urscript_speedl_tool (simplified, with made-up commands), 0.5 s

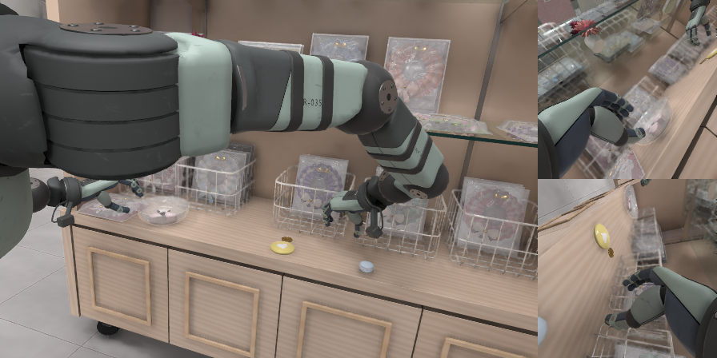R 190 339 760, 15 88 44, -81 -14 57, 56, tips 13 5 105, 20 73 106, 5 74 105, -8 34 56. L -297 327 801, 56 67 48, -50 74 -45, 33, tips 13 -17 105, 18 -62 105, 4 -62 106, -10 -63 102. Camera 397, 2 30 95, 100 -7 0

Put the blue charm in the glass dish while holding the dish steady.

right: speedl(in_tool([0.045, -0.097, -0.039, 0.12, 0.28, 0.18]), a=5)
right: rq_move(77)
right: set_thumb([0.000, 0.000, 0.000])
right: set_index([0.000, 0.000, 0.000])
right: set_middle([0.000, 0.000, 0.000])
right: set_ring([0.000, 0.000, 0.000])
left: speedl(in_tool([-0.009, -0.001, -0.001, -0.24, 0.07, 0.09]), a=5)
left: rq_move(150)
left: set_thumb([0.000, 0.000, 0.000])
left: set_index([0.000, 0.000, 0.000])
left: set_middle([0.000, 0.000, 0.000])
left: set_ring([0.000, 0.000, 0.000])
